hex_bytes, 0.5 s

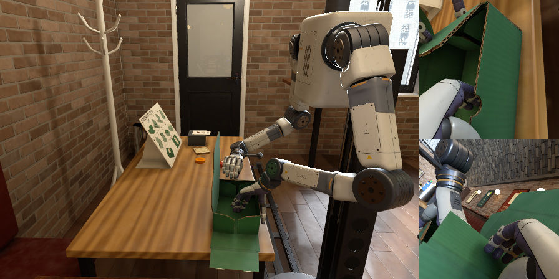R 102 523 1012, -21 64 -74, -12 -77 -63, 52, tips 16 13 124, 21 80 126, 4 79 125, -12 80 122, -28 82 109. L 151 592 863, -15 95 -26, 60 -12 -79, 96, tips 16 12 123, 21 -107 124, 4 -105 125, -12 -106 122, -29 -104 102. Base. Camera 1413, 0 33 95, 100 0 0

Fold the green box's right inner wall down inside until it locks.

7F27D187FC277236D4A6B7E48597FD7FE7CD7FF8007EC8007FF7B67FF7FF7B48007F27F97FD8147F884F0007FC7F47FE80080080080D7FD7F8800800800800800800800800800
